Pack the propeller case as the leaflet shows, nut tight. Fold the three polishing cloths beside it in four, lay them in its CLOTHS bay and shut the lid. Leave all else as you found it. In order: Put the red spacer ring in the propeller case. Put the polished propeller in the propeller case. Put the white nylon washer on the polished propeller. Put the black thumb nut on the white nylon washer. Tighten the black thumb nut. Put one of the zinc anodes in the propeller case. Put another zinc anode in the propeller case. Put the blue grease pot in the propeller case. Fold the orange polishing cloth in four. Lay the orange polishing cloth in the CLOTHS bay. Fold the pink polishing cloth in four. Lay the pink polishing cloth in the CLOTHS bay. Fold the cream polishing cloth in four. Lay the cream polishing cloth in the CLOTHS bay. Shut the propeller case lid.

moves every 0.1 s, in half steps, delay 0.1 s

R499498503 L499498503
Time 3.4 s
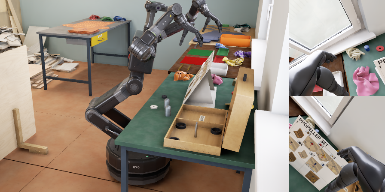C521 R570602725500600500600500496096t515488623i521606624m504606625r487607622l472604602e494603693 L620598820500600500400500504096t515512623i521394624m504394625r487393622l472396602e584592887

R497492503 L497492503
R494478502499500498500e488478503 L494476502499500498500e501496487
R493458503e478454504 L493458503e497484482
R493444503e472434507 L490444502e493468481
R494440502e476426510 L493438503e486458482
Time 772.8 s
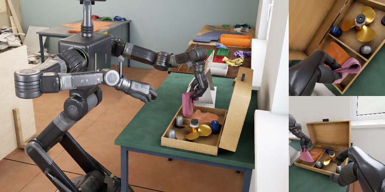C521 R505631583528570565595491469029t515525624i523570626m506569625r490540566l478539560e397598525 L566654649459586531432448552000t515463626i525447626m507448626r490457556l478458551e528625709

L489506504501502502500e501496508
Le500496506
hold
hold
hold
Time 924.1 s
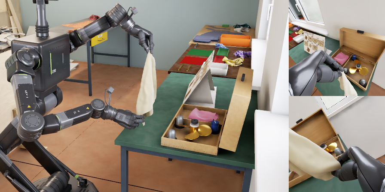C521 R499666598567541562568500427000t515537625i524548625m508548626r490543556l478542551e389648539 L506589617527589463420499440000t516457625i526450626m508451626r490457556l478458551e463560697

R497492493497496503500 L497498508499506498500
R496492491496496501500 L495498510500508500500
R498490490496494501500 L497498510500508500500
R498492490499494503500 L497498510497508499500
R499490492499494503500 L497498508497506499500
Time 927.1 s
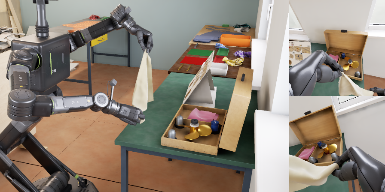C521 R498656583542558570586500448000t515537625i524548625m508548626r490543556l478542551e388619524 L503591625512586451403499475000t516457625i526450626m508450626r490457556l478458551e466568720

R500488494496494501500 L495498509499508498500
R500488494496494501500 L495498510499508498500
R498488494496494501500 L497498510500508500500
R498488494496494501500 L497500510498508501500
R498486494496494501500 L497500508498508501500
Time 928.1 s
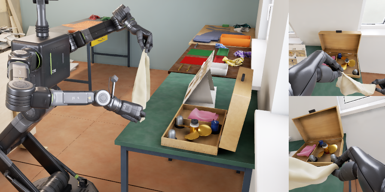C521 R498651578533564570590500457000t515537625i524548625m508548626r490543556l478542551e389609523 L502591628506585448401500489000t516457625i526450626m508450626r490457556l478458551e466572727

R499486496496494500500 L495498509498508501500
R499488496496494501500 L495500509500508500500
R500488494496494501500 L497498508497508499500
R500488494494494502500 L497498508497508499500
R499486496 L497498508498508501500
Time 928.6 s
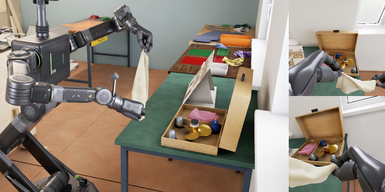C521 R498648576529566569592500461000t515537625i524548625m508548626r490543556l478542551e389604523 L501591630502585447400500495000t516457625i526450626m508450626r490457556l478458551e466574730

R499484496496494501500 L497498508500508500500
R499486496496494501500e503488501 L497498510500508500500
R500486496496494501500e503488501 L497498508500508500500
R499486498496496501500 L497500508498508501500
R499486498496494501500 L497502508498508501500
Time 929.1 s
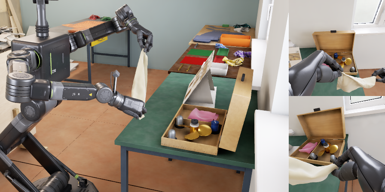C521 R498646575525569568594500465000t515537625i524548625m508548626r490543556l478542551e390601523 L501591631499584446400499502000t516457625i526450626m508450626r490457556l478458551e466575733

R501486497496494501500 L497498508497508499500
R500486496496494501500 L497498508499508498500
R499486496 L497498508500508500500
R499484498497494499500 L497498508498508501500
R501484497496494500500 L497498508498506501500
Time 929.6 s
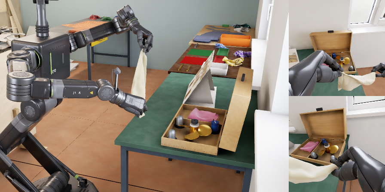C521 R498643573521571567595501470000t515537625i524547625m508548626r490543556l478542551e390601523 L500592632495584446400500509000t515457625i526450626m508450626r490457556l478458551e466577735

R501486497496494501500 L497500508498506501500
R499486498496496501500 L497500508498508501500
R499486498496494501500 L497498508500508500500
R499484498496494501500 L497498508500508500500
R499486498496494501500 L497498508497508499500
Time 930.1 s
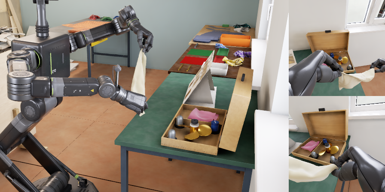C521 R498640572517573566597500474000t515537625i524547625m508548626r490543556l478542551e391600523 L500592634491583445401499515000t515457625i526450626m508450626r490457556l478458551e465579738

R499486498496496500500 L497498508497508499500
R499484498496496500500 L497498508498506501500
R501484497497494499500 L497498508500506500500
R501484497498494501500 L497500508500508500500
R501486497496494501500 L496498506500508500500
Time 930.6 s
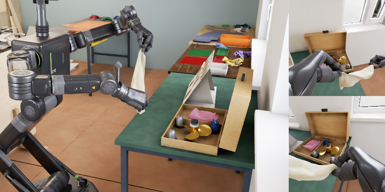C521 R498637571514575564598500478000t515537625i524547625m508548626r490543556l478542551e392600524 L499592635488583445402499521000t515456625i526450626m508450626r490457556l478458551e465581740

R500484500496496501500 L498498505498508501500
R500486500496496500500 L497498508498508501500
R500486500496494500500 L497498508498506501500
R500486500 L497498508498506501500
R500484500496496501500 L496498506498508501500
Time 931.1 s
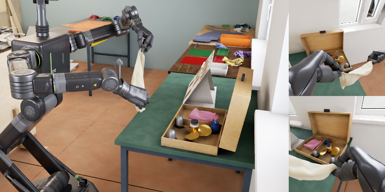C521 R499634570511577563598500483000t515537625i524547625m508548626r490543556l478542551e393599524 L499592636484582446404499528000t515456625i526450626m508450626r490457556l478458551e465582741

R499486498496496501500 L497500508499508498500
R502484499496494500500 L497500508499508498500
R500486500496494500500 L496500506500506500500e497502508
R500484500497494499500e508490503 L498498505498506501500e498500505
R499484498498496501500 L497496508498506501500
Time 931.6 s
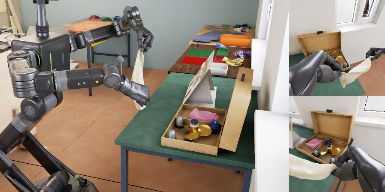C521 R499631570508579561599500487000t515537625i524547625m508548626r490543556l478542551e395598525 L498592638481582446406500533000t515456625i526450626m508450626r490457556l478458551e464584743

R502482499496496501500 L497498508498508501500
R501488502496494501500 L497500508500508500500
R500486500496494500500 L498498505500508500500
R499486498496496500500 L498498505498506501500
R500482500496496500500 L496498506498506501500
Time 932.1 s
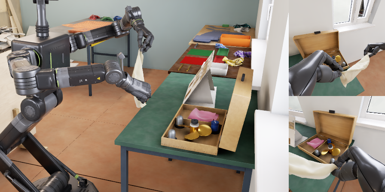C521 R500628569504581559600500492000t515537625i524547625m508548626r490543556l478542551e396596526 L498592639477581447408500540000t515456625i526450626m508450626r490457556l478458551e464585744

R501484502498496501500 L496498506498506501500
R501484502498494501500 L497498508500508500500
R501486502496494500500 L496500506500508500500
R501486502 L496500506500506500500
R500486500497496499500 L496498506498506501500
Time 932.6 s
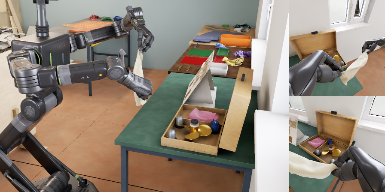C521 R500625569502583556600500496000t514537625i524547625m508548626r490543556l478542551e398594527 L497592640473581448411499545000t515456625i526450626m508450626r490457556l478458551e464586745

R500484500498496501500 L497498508498506501500
R501484502496494500500 L498498507498508501500
R501484502496494500500 L498498505500508500500
R501486502496496500500 L496498506500506500500
R501484502497496499500 L496498506499506498500
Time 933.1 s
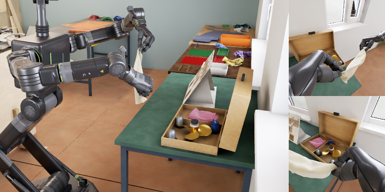C521 R500622569500584554600500500000t514537625i524547625m508548626r490543556l478542551e400593528 L497593641470580449413499550000t515456625i526450626m508450626r490457556l478458551e464588745

R501486502497496499500 L496498506498506501500
R501484502496496501500 L496498506498508501500
R501486502496496501500 L496498506498508501500
R501484502496494500500 L498498505
R500486500497494499500 L498500505500506500500
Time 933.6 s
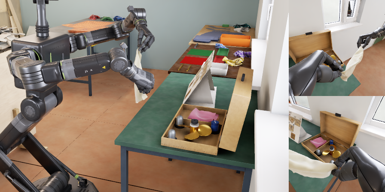C521 R501619569498586552600501504000t514537625i524547625m508548626r490543556l478542551e402592529 L496593642467580450417500555000t515456625i526450626m508450626r490457556l478458551e464589746

R500484500497496499500 L496500506500506500500
R498488501498496501500 L495498504500506500500
L497498503
hold
L498498501
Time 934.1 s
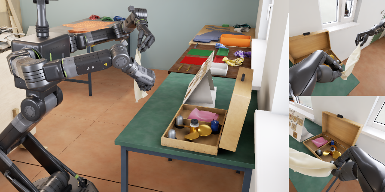C521 R501616569496587550600501508000t514537625i524547625m508548626r490543556l478542551e403591530 L496593643464580451419500558000t515456625i526450626m508450626r490457556l478458551e464590746

hold
hold
hold
hold
hold
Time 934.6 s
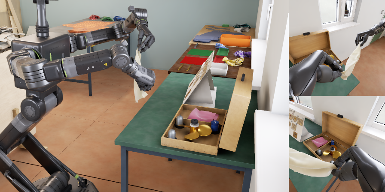C521 R501616569496587550600501508000t514537625i524547625m508548626r490543556l478542551e403591530 L496593643464580451419500558000t515456625i526450626m508450626r490457556l478458551e464590746

hold
R496498501 L497498499500502500500
R494502502 L497498499500504500500
R491506504502498499500 L497498499502504499500
R490508502502496499500 L498498501502504499500
R490506502502496499500 L499496498504506500500
R490506502502496499500 L499496498504506500500
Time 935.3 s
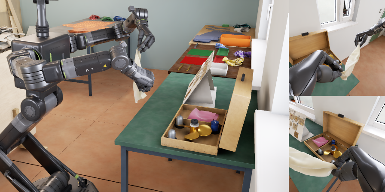C521 R500618569495586550600500509000t514537625i524547625m508548626r490543556l478542551e403592529 L496593643463580453420499561000t515456625i526450626m508450626r490457556l478458551e464590745

R491508504 L497496499503506501500
R491508504503498501500 L498498501502506499500
R491506504503496501500 L499498498502506499500
R491506504 L499498498504506499500
R490508502502496499500 L499498498504506499500
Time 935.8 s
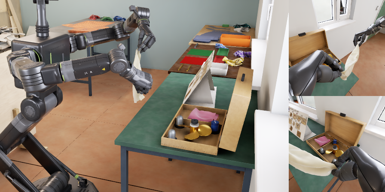C521 R498620569493585552599501512000t514537625i524547625m508548626r490543556l478542551e401593528 L496593642461581457424497565000t515456625i526450626m508450626r490457556l478458551e466589742

R490508502 L497496499502506499500
R490506502502496499500 L497496499503506501500
R491506504 L498498501503504501500
R491506504502496499500 L500498500504504499500
R491508504 L497498499504506499500
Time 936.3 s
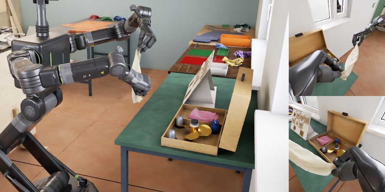C521 R496622570492585553599500515000t514537625i524547625m508548626r490543556l478542551e400595528 L496593642459582461427495568000t515456625i526450626m508450626r490457556l478458551e467588740

R491508504503496501500 L497496499504506500500
R490508502e495502498 L497498499503506501500
R490506502502496499500e495496498 L499498498502506499500e503492492
R491506504e492502497 L500498500502506499500
R489506504502496499500 L498496501502506499500
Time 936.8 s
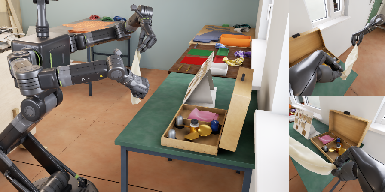C521 R494625570491584554598500517000t514537625i524547625m508548626r490543556l478542551e399596527 L496593641457584466430494571000t515456625i526450626m508450626r490457556l478458551e467588738

R491510504 L497500499503506501500
R493506503503496501500 L497498499504506499500
R491506506 L499496498504506499500
R491506506503496501500 L498496501504506499500
R490508506 L497498499502506499500
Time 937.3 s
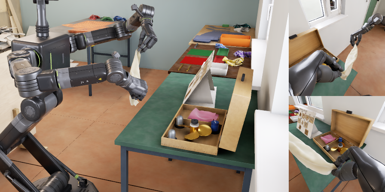C521 R493627571489583555598500520000t514537625i524547625m508548626r490543556l478542551e398598526 L497593641456585470434492575000t515456625i526450626m508450626r490457556l478458551e468586735

R491508506502496499500 L497498499502506499500
R491506506502496499500 L499498498502506499500
R491506506503496501500 L498496501504506499500
R491508506 L498496501504506499500
R491508506501496502500 L497498499502506499500
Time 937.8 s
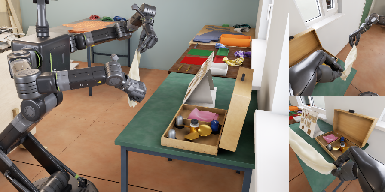C521 R491629572487582556597500523000t514537625i524547625m508548626r490543556l478542551e397599526 L496592640455586475438491578000t515456625i526450626m508450626r490457556l478458551e469586733

R491506506 L497498499502506499500
R491506506502496499500 L498498501502506499500
R491506506502496499500 L500498500504506499500
R491508506503496501500 L499498498504506499500
R491508506 L497498499504506499500
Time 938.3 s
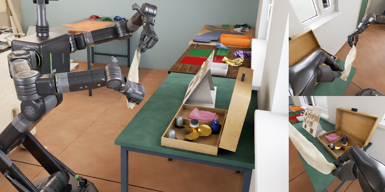C521 R489632573485581557597500526000t514537625i524547625m508548626r490543556l478542551e396601526 L497592640454586479442489581000t515456625i526450626m508450626r490457556l478458551e470585730

R491508506502498499500 L497498499502506499500
R491506506502496499500 L498498501502506499500
R492506507 L497496499502508499500
R492506507503496501500 L497496499504506499500
R492506507503496501500 L499498498504506499500
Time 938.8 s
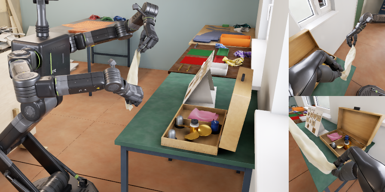C521 R487634574483580558596500528000t514537625i524547625m508548626r490543556l478542551e396603525 L496592640454587483446488583000t515456625i526450626m508450626r490457556l478458551e470584727

R492508507503496501500 L500498500502506499500
R492508507 L498498501502506499500
R492506507502496499500 L498498501502506499500
R492506507 L497498499504506499500
R492506507503496501500 L497496499504508499500
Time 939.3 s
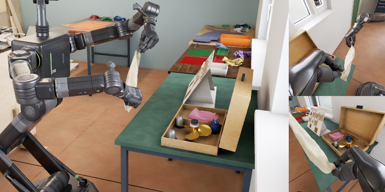C521 R486636575481579559595500531000t514537625i524547625m508548626r490543556l478542551e395604525 L497592639454588488450486586000t515456625i526450626m508450626r490457556l478458551e471583724

R492508507501496502500
R495506509501496502500 L498498501501506497500
R495506509502496499500 L500498500501506497500
R493506509502496499500 L499498498501508497500
R492508507503496501500 L497496499502508499500
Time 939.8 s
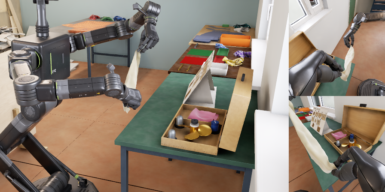C521 R484639577478578559594500535000t514537625i524547625m508548626r490543556l478542551e396606525 L497592638455589493455485588000t515456625i526450626m508450626r490457556l478458551e471583721

R493508509 L496498500502508499500
R495506509503496501500 L498498501504506499500
R493506509 L498498501503506497500
R493506509500496500500 L498496501501506497500
R492506507500496500500e503498501 L498498501501506497500
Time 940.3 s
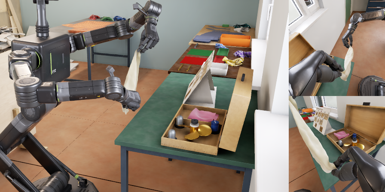C521 R483641578476576560593500538000t514537625i524547625m508548626r490543556l478542551e396607526 L497592638455590498461483590000t515457625i526450626m508450626r490457556l478458551e471582718

R493506509503496501500 L497498499502506499500
R495506509503496501500 L497498499502508499500
R493508509 L497498499502508499500
R492508507503496501500 L498498501503506497500
R492508507 L498498501503506497500
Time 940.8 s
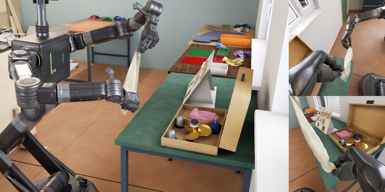C521 R481643580473575560591500541000t514537625i524547625m508548626r490543556l478542551e396608526 L497592637456590501466482592000t515457625i526450626m508450626r490457556l478458551e471581716

R495506509503496501500 L498498501501508497500
R495504510 L498498501501508497500
R495506510500496500500 L498498501501506497500
R494508511500496500500 L498496501501506497500
R494508511503496501500 L497496499501506497500
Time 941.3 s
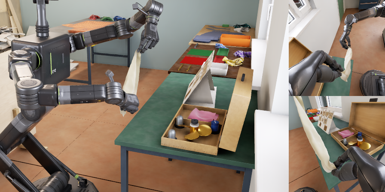C521 R480645582471574561590500543000t514537625i524547625m508548626r490543556l478542551e396609526 L497592637459591506471481594000t515457625i526450626m508450626r490457556l478458551e471580713

R495506510503496501500 L497496499501508497500
R497506510503496501500 L497498499501508497500
R496504512503496501500 L498498501501508497500
R496506512503496501500 L498498501501506497500
R495506510500496500500 L498498501499506498500
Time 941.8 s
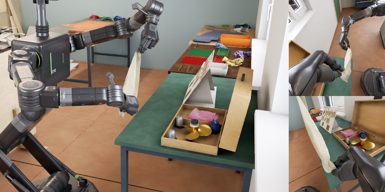C521 R479648584468573561589500546000t514537625i524547625m508548626r490543556l478542551e398611527 L497592636461592509477480595000t515457625i526450626m508450626r490457556l478458551e471579711

R495506510500496500500 L498498501499506498500
R495506510501496502500 L498498501501508497500
R495506510503496501500 L496496501501508497500
R495506510503496501500 L496496500501508497500
R495506510 L498496501501506497500
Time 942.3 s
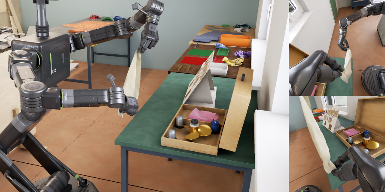C521 R478650586465571561587500549000t514537625i524547625m508548626r490543556l478542551e399612528 L497592636463592512482480596000t515457625i526450626m508450626r490457556l478458551e471579709

R496506512501496502500 L498498501501506497500
R495506510 L498498501501506497500
R496506512503496501500 L497498499501508497500
R495506510502496499500 L497498499499508498500
R495506510502496499500 L496498501499508498500
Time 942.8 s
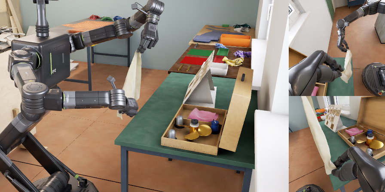C521 R478652588463570561585500552000t514537625i524547625m508548626r490543556l478542551e400614528 L497592635466593515487479597000t515457625i526450626m508450626r490457556l478458551e471578706

R498504512503496501500 L496498501499508498500
R499506513503496501500 L498496501500508496500
R499506513501496502500 L498498501500506496500
R496506512501496502500 L498498501499506496500e499490496
R496506512501496502500e510498505 L496498501499508498500
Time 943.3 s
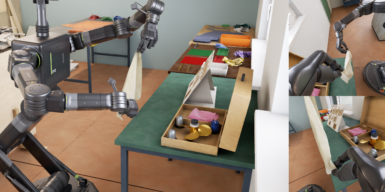C521 R477654591460569561584500555000t514537625i524547625m508548626r490543556l478542551e402616530 L497592635470594517493480598000t515457625i526450626m508450626r490457556l478458551e471578705

R498506512503496501500 L498496501499508498500
R500504511503496501500 L497498499499508496500
R498504512501496502500 L498498501499508496500
R499504513500496500500 L496498501499508496500
R499506513500496500500 L496496501499506498500
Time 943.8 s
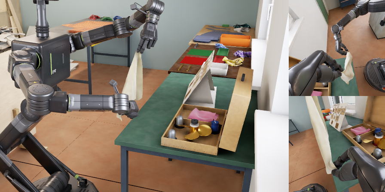C521 R477656593457567560582500558000t514537625i524547625m508548626r490543556l478542551e404616531 L497592634473595518499481598000t515457625i526450626m508450626r490457556l478458551e471577704

R498506512503496501500 L496496501499506498500
R498506512503496501500 L498498501499508498500
R498506512503496501500 L498498501499508496500
R499506513501496502500 L498498501500508496500
R498504512501496502500 L496498501500508496500
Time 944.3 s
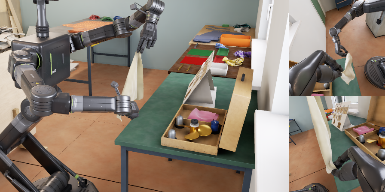C521 R477658595455566560579500561000t514537625i524547625m508548626r490543556l478542551e406618533 L497592634476595519505481598000t515457625i526450626m508450626r490457556l478458551e470577702

R498504512501496502500 L496498500499508498500
R500506511503496501500
R503506512 L498498501
R504506511503500501500 L501498502497500499500
R504504511 L498496501
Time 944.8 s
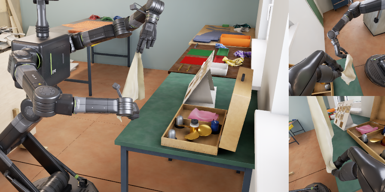C521 R477660598452564559578500563000t514537625i524547625m508548626r490543556l478542551e408620535 L497592633479596520509481598000t515457625i526450626m508450626r490457556l478458551e470576701

R504504511501500502500 L498496501497502499500
R504504511
R504506511503500501500
R504506511503500501500 L498498501
R504504511 L498498501498500501500
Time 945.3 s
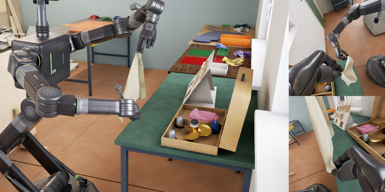C521 R479661600451563560578500563000t514537625i524547625m508548626r490543556l478542551e410621536 L497591633479596519510483598000t515457625i526450626m508450626r490457556l478458551e470576701

R504504509501500502500 L498498501
R506504509503500501500 L499498503497500499500
R506504509503500501500 L498498501497500499500
R506504510
R504504511501500502500 L498498501498500501500
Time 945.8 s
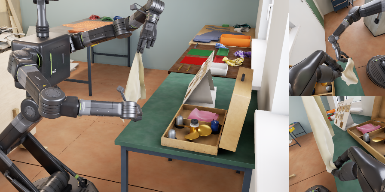C521 R480663602450561562578500563000t514537625i524547625m508548626r490543556l478542551e412623539 L497592632480596518510484598000t515457625i526450626m508450626r490457556l478458551e470577701

R504504511
R504504509503500501500 L498498501498500501500
R506504510503500501500 L497498499
R506504510 L497498499497500499500
R506504510501500502500 L498498501496500500500
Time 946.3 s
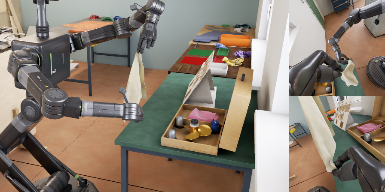C521 R482665604449559563578500563000t514537625i524547625m508548626r490543556l478542551e414624541 L497592632479596517510485598000t515457625i526450626m508450626r490457556l478458551e471577701

R504504511503500501500
R504502511503500501500 L498496501
R506502510 L498496501498500501500
R506502510501500502500
R504504511 L496498501496500500500
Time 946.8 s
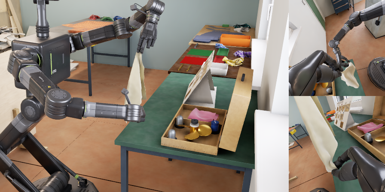C521 R484666607449558564578500563000t514537625i524547625m508548626r490543556l478542551e416626543 L497591631479597515510487599000t515457625i526450626m508450626r490457556l478458551e471577701

R504504511503500501500
R504502511503500501500 L498498501
R504502511 L497498499498500501500
R506502509501500502500 L497498499
R506504509503500501500 L498498501496500501500
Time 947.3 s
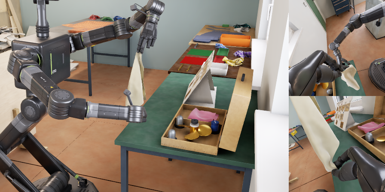C521 R485667609448556564577500563000t514537625i524547625m508548626r490543556l478542551e418627546 L497591631479597513510489599000t515457625i526450626m508450626r490457556l478458551e471578702

R506502510503500501500 L498498501
R504502511 L498498501496500500500
R505502513501500502500
R506502510 L498498501
R506502510503500501500 L498498501498500501500
